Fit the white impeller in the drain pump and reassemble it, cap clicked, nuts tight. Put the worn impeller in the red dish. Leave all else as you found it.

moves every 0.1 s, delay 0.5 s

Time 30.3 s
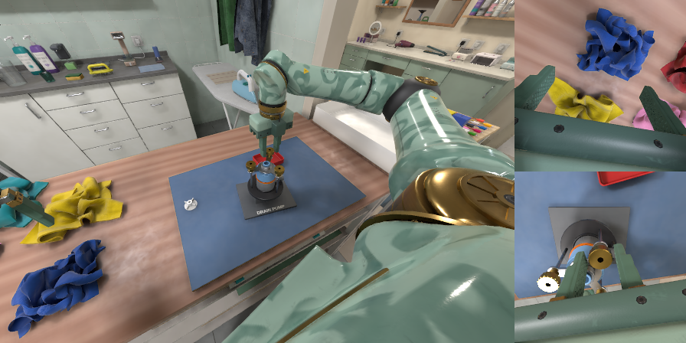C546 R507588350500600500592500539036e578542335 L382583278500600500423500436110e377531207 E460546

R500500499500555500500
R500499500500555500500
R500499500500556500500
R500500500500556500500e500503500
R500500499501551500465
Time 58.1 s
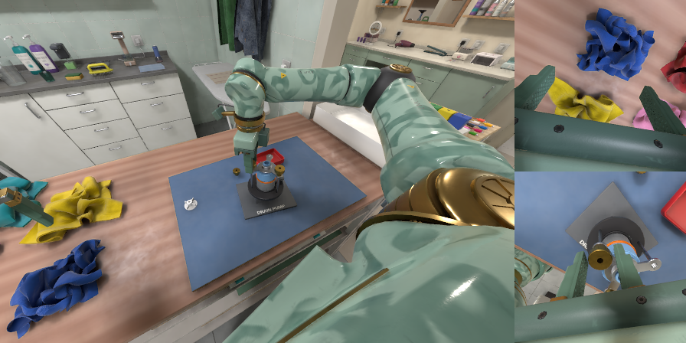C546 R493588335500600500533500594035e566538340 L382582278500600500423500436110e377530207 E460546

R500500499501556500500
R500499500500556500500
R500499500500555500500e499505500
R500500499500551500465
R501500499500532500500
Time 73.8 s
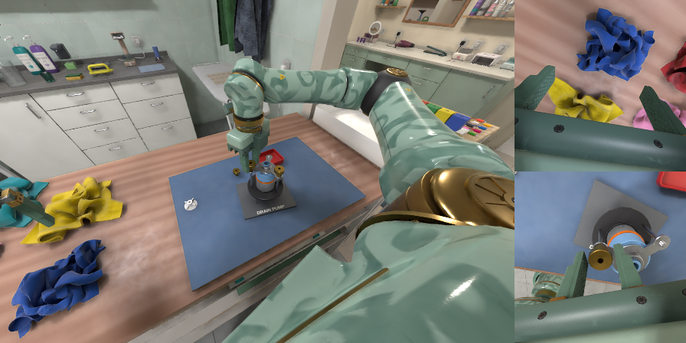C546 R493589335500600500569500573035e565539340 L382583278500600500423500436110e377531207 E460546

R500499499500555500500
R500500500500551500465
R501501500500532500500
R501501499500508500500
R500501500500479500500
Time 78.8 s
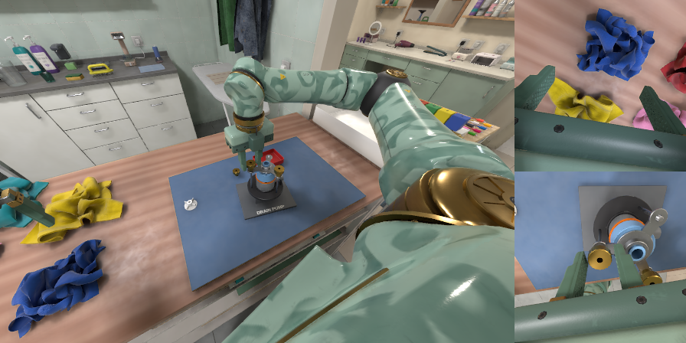C546 R493588335500600500592500539035e565540340 L382583278500600500423500436110e377531207 E460546

R500499499500532500500
R501499499500512500500
hold
R500500500
R500500500500499500465
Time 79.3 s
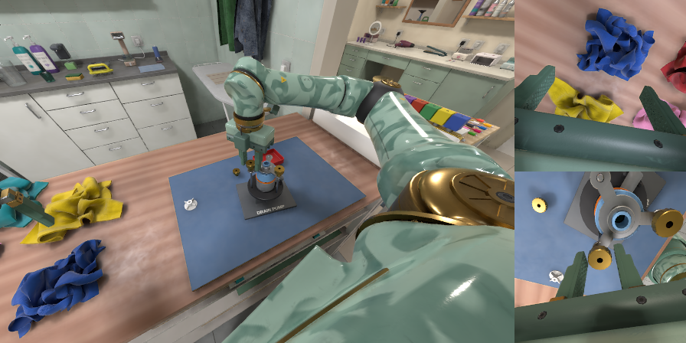C546 R493588335500600500580500440035e565545340 L382583278500600500423500436110e377531207 E460546

hold
R501501500500496500500
R500501500500477500500
R500501500500456500500
R500501500499446500500
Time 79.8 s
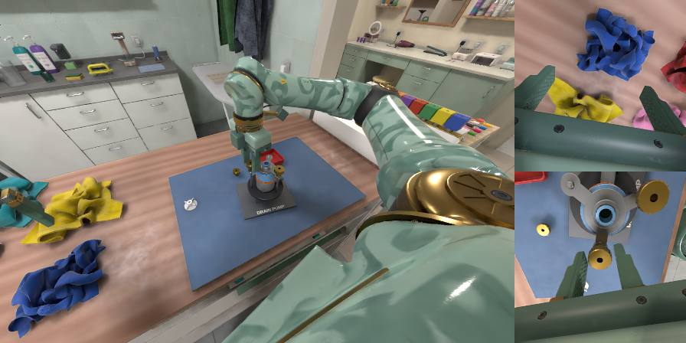C546 R493588335500600500560500420035e564546340 L382583278500600500423500436110e377531207 E460546

R500501500500444499500
R500500500500445499500
R500500500500445499500
R500500500500444499500
R500500500500445499500
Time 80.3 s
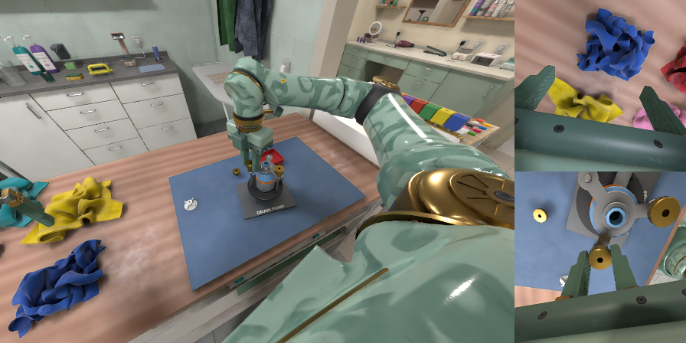C546 R493588335500600500583500444027e564545340 L382583278500600500423500436110e377531207 E460546

R500500500500445499500
R500500500500445499500
R500500500500444499500
R500500500500445499500
R500500500500445500500
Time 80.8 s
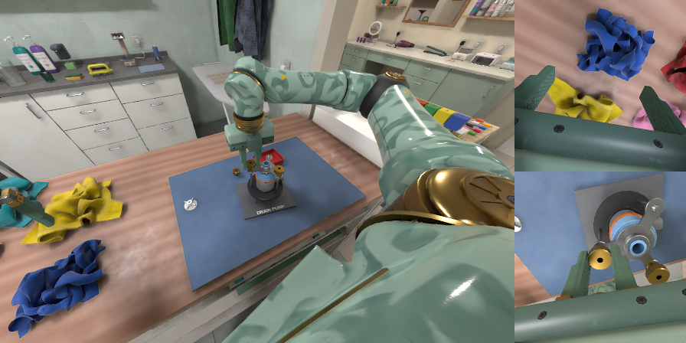C546 R493588335499600500590501543027e565541340 L382583278500600500423500436110e377531207 E460546

R500500500500444500500
R500500500501444500500
R500500500500445500500
R500500500500445500500
R500500500501445500500e499490499
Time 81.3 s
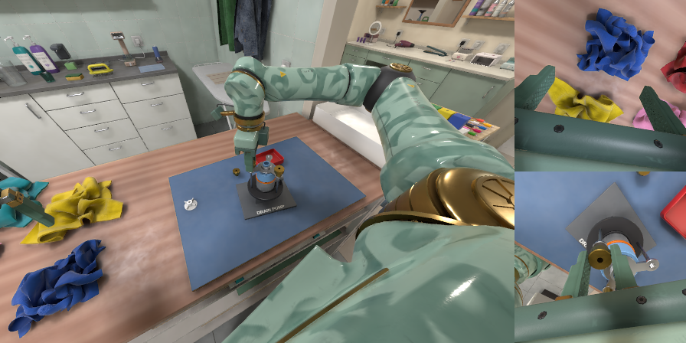C546 R493588335499600499509501600027e566537340 L382583278500600500423500436110e377531207 E460546

R500500500500444500500
R500500500500444500500
R500500499500445500500
R500500499500449500510
R500501499500467500508
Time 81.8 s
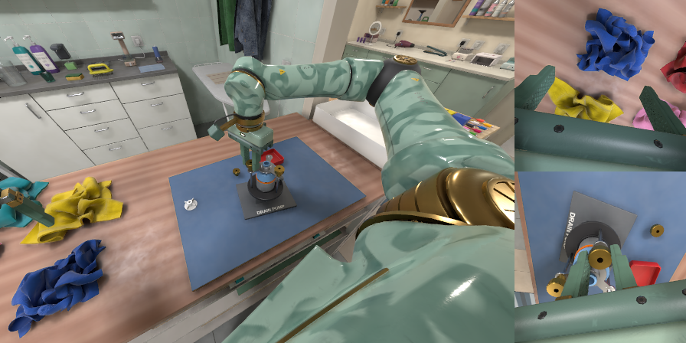C546 R493588336500600499419500558027e566534339 L382583278500600500423500436110e377531207 E460546

R500501500500492500500
R500501500500521500500
R500501500500544500500
R500501500500555500500
R501500499500557500500
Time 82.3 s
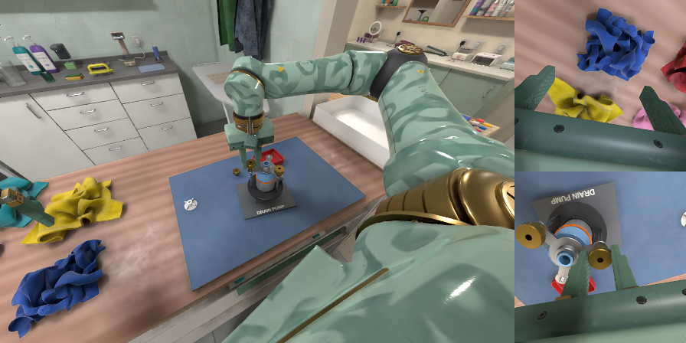C546 R493588335500600500408500461027e565529339 L382583278500600500423500436110e377531207 E460546

R501499499501556500500
R500499499501555500500
R500500500500555500500
R500500500500556501500
R500499500501556501500
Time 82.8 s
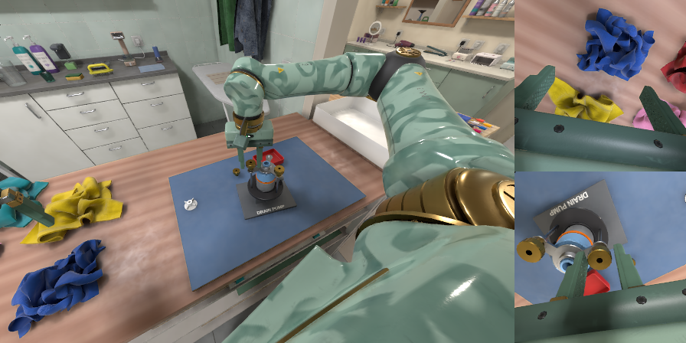C546 R493588335500600499400500503035e565531339 L382583278500600500423500436110e377531207 E460546

R501499500501555500500e501502500
R501500499500555500500
R500500499500555500500
R500500500500555500500
R500499500500555500500
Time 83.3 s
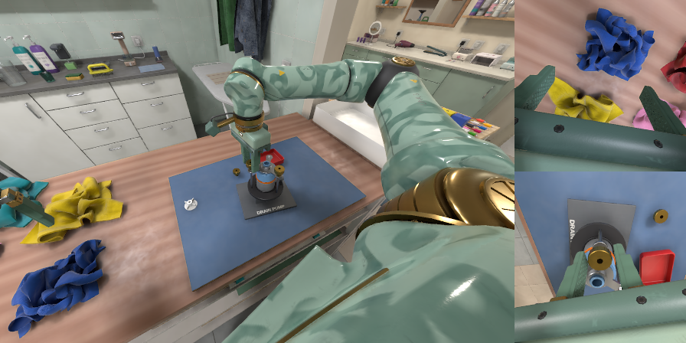C546 R493588335500600500453500588035e566535339 L382583278500600500423500436110e377531207 E460546

R500499500500555500500
R500499499500556500500
R500499499501556500500
R500500499501555500500
R501500500500554500500
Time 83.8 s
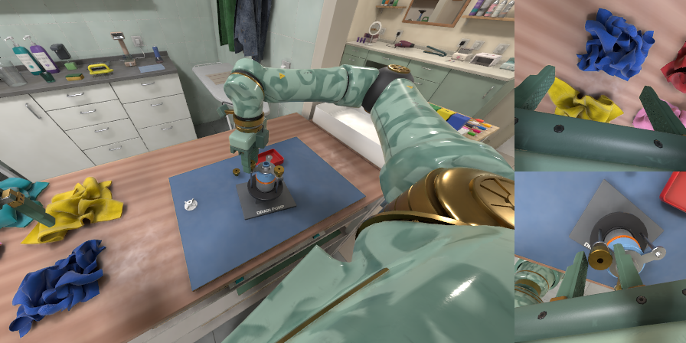C546 R493589336500600500552500585035e565538340 L382583279500600500423500436110e377531207 E460546

R501500500500555500500
R500499500500555500500
R500499499500551500465
R500500499500533500500
R500501500501509500500
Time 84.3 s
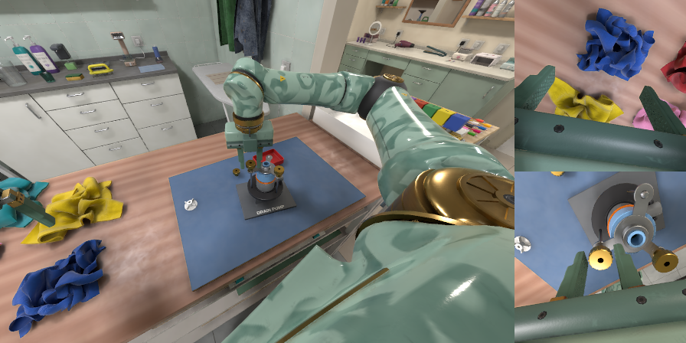C546 R493588336500600500600500498035e565543340 L382583279500600500423500436110e377531207 E460546

R500501500500485500500
R500500500500469500500
R500500500500462500500
R500500500500461500500
R500499500500461500500
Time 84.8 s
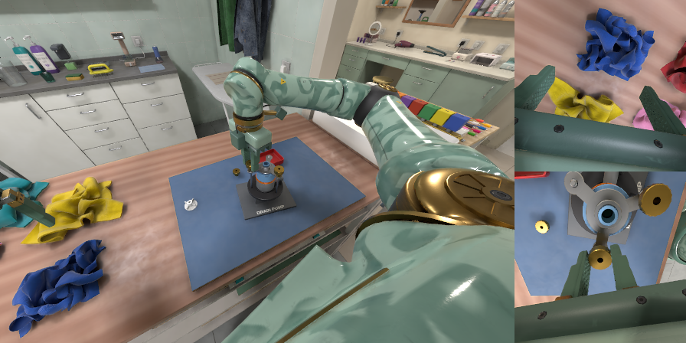C546 R493588336500600499561500421027e564547340 L382583279500600500423500436110e377531207 E460546

R500499500500464500500
R500498500500478500500
R500498500500492500500
hold
hold
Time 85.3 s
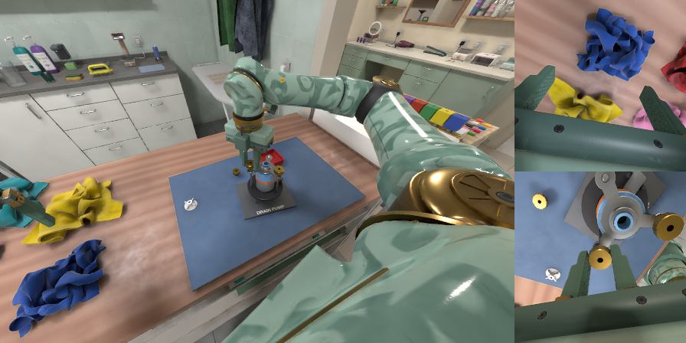C546 R493588336500600500592500461027e564544340 L382583279500600500423500436110e377531207 E460546

R500498500500480500500
R500498500500460500500
R500498500500452500500
R500497500500452500500
R500497500500452500500
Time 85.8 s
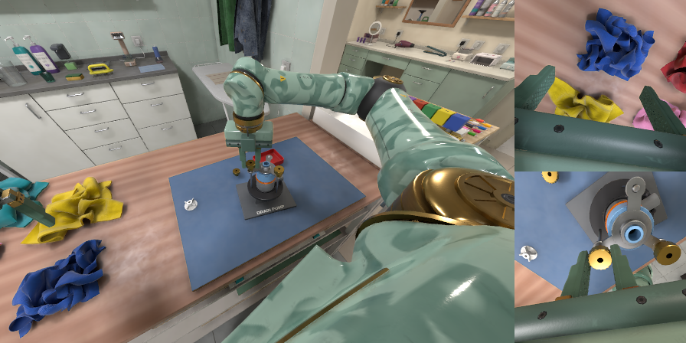C546 R493588336500600500600500495027e565543340 L382583279500600500423500436110e377531207 E460546

R500497500500451500500
R500497500500452500500
R500497500500452500500
R501497500500452500500
R501497500500455500500
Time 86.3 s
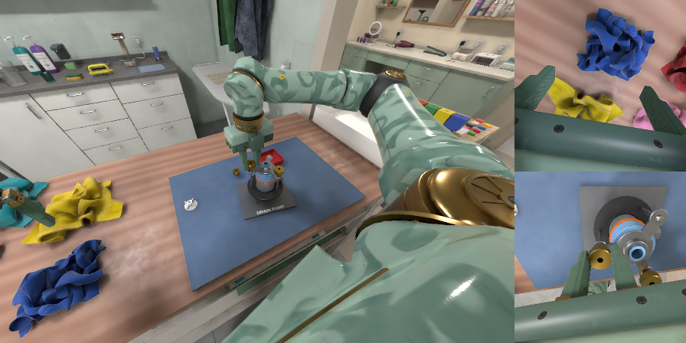C546 R493588336500600500583500556027e565540340 L382583279500600500423500436110e377531207 E460546

R500497500500472499500
R500497500500490499500
hold
hold
R501498500500480500500
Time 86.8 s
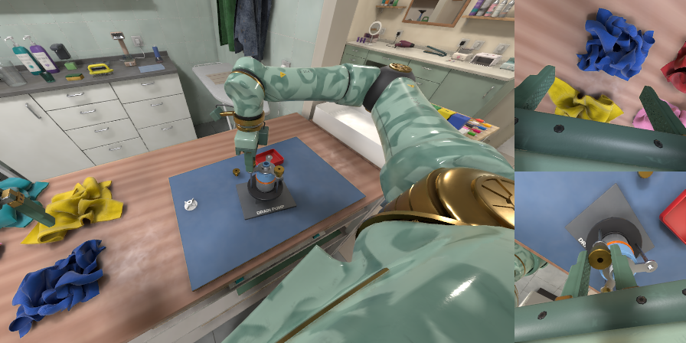C546 R493588335499600500506500600027e566537340 L382583279500600500423500436110e377531207 E460546

R501498500500460500500
R501497500500453500500
R500497500500452500500
R500498499500452500500e500489499
R501500499500452499500
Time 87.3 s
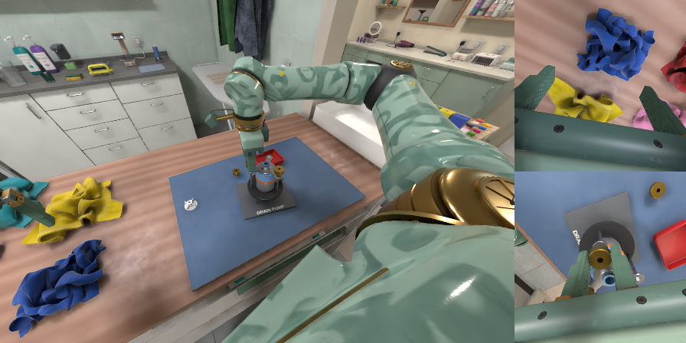C546 R493588335500600500481500598027e565536340 L382583279500600500423500436110e377531207 E460546

R500499499500452499500
R500499499500452500500
R500499500500451500500
R501500500500455500500
R501500499500472500500
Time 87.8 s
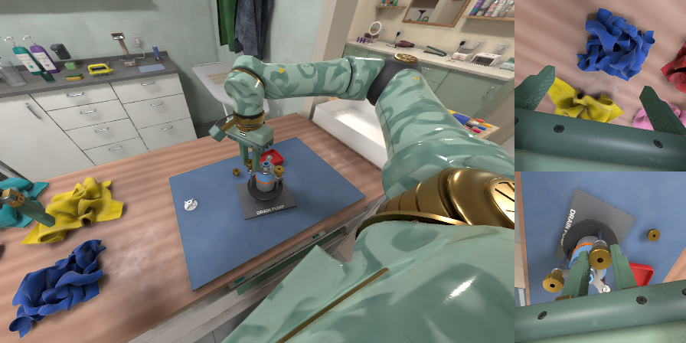C546 R493587336499600500414500552027e566532339 L382583279500600500423500436110e377531207 E460546

hold
R500499500500498500500
R500499500
hold
hold
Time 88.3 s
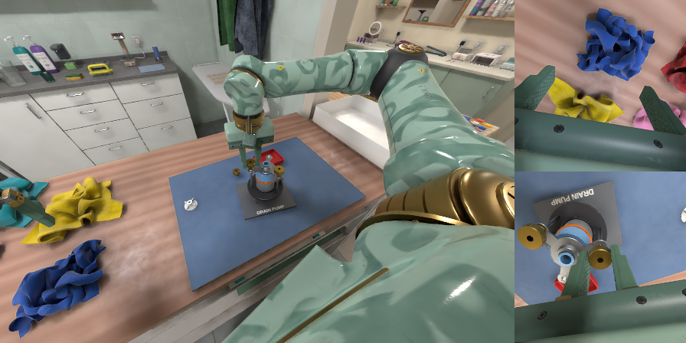C546 R493587336500600500406500466027e566529339 L382583278500600500423500436110e377531207 E460546

hold
hold
R501499499
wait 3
R500490500
R499481500500502500500
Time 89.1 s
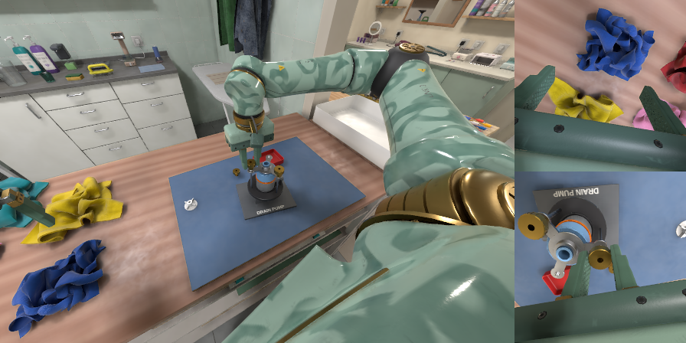C546 R493587336500600500409500457027e566529339 L382583278500600500423500436110e377531207 E460546

R497474499500512500500
R493473499500524500500
R484482500500531500500
R476496501500535500500
R471512501500540500500
R469522501501546500500
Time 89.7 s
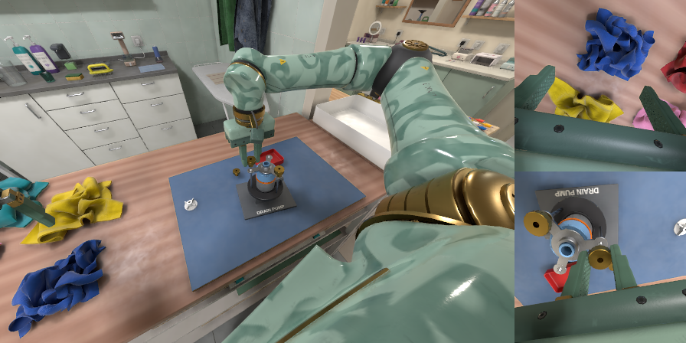C546 R493583336499600500409500459027e566527338 L382583278500600500423500436110e377531207 E460546

R472529500501549501500
R475533500501549501500
R479536500500549501500
R481538501500549501500
R484539501501549501500
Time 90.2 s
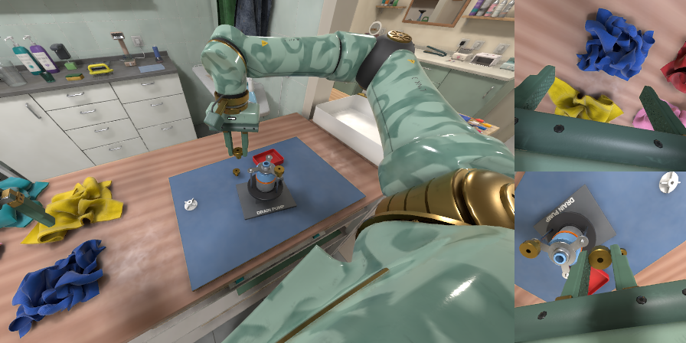C546 R483578336500600500401500516027e555526340 L382583278500600500423500436110e377531207 E460546

R487540500501549501500
R490541499501549501500
R493541500501547501500
R496538500501541501500
R499533500500532501500
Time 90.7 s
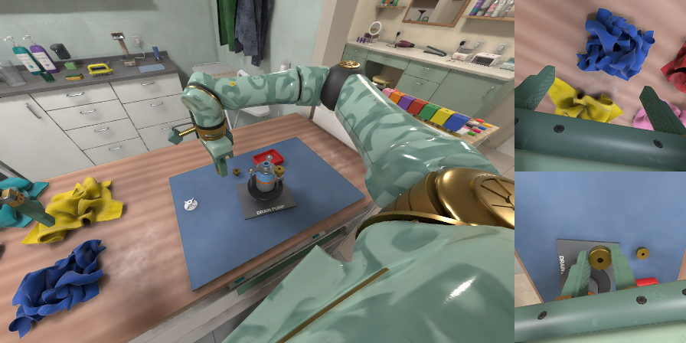C546 R470597336501600499454501589027e542538342 L382583278500600500423500436110e377531207 E460546

R500524499500518500500
R500515499
R501507499
R501502500
hold
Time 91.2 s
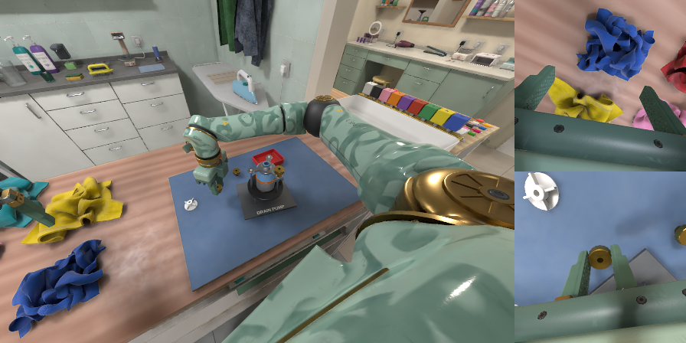C546 R465618336500600500538500593027e537555341 L382583278500600500423500436110e377531207 E460546

hold
R501500499
R500499499500500500510
hold
hold
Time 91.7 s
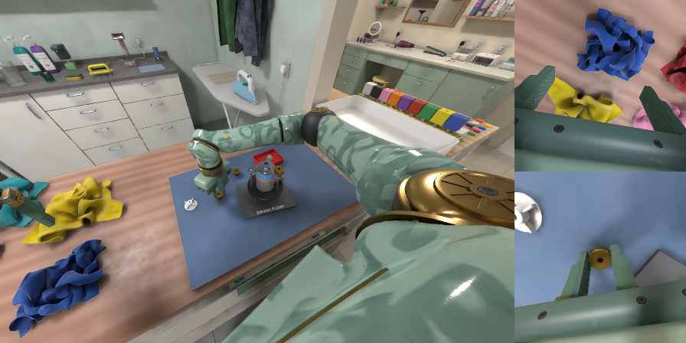C546 R464626336500600500552500585027e536560340 L382583279500600500423500436110e377531207 E460546

hold
R501498499
R501490500
R501480500500503500500
R501469499500517500500
R502460499500533500500
R506453499500544500500
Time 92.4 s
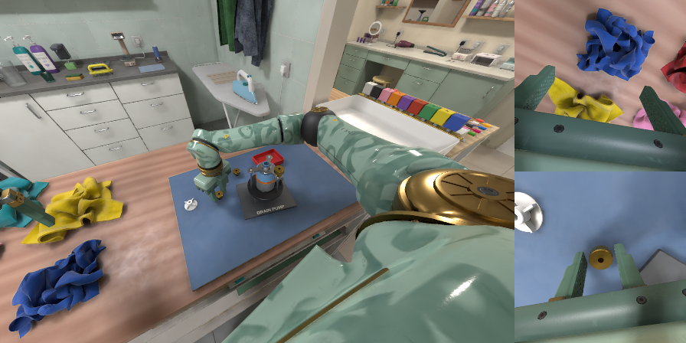C546 R464625336500600500552500585037e536559340 L382583278500600500423500436110e377531207 E460546

R510450499500549500500
R515451498500550500500
R519453498500550500500
R525456497500550500500
R532460496500551499500
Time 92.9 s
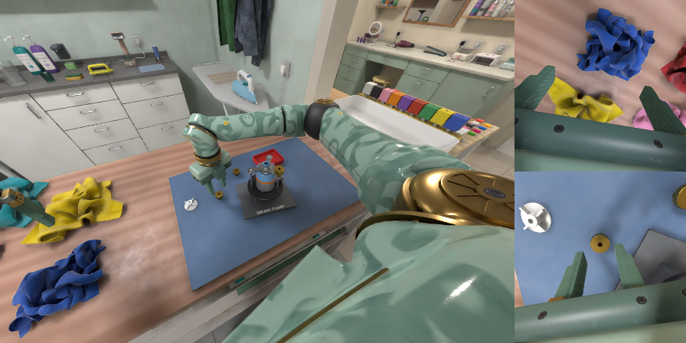C546 R465613336500600500572500569037e537554341 L382583278500600500423500436110e377531207 E460546

R539467495499550499500
R544474495499550500500
R548483495500551500500
R550491494500550499500
R551502494499549499500e548503486
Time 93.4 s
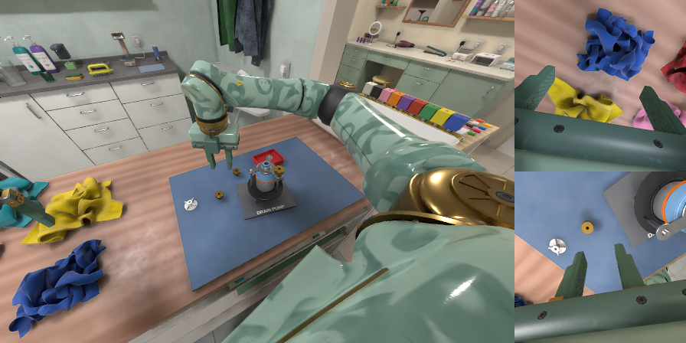C546 R474587335499600500599501484037e545546342 L382583278500600500423500436110e377531207 E460546

R548511494499548499500e549507483
R535516495499539500500
R520517497499528500500
R509511499500515499500
R503504499
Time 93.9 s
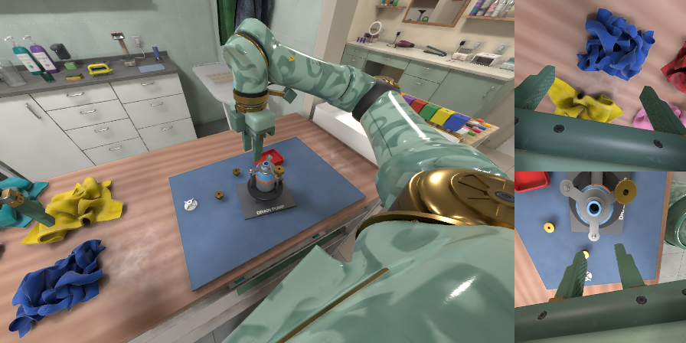C546 R497575332499600501545501411037e565544340 L382583278500600500423500436110e377531207 E460546

hold
hold
R500510500
R500519500
R500518500
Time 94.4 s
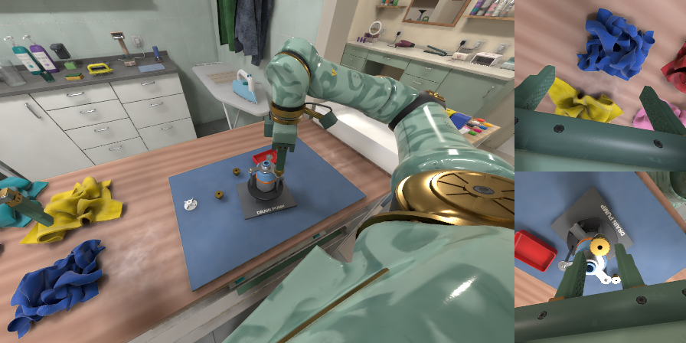C546 R513581330499600500484500401037e582547333 L382582278500600500423500436110e377531207 E460546

R500513500
hold
R501502499
hold
R500499499499500500463
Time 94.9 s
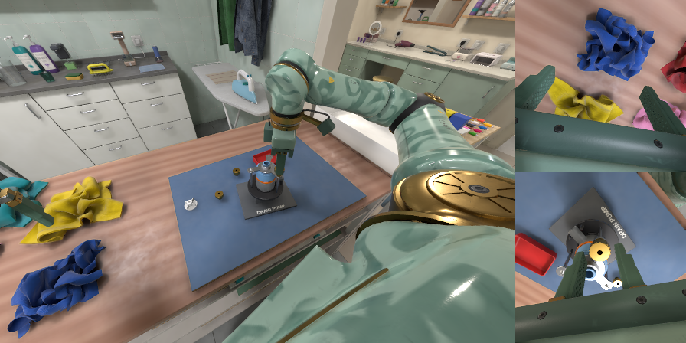C546 R513585330500600500484500401037e583549332 L382583278500600500423500436110e377531207 E460546

R500499500
hold
hold
R500500499500488500500
R500500499500466500500
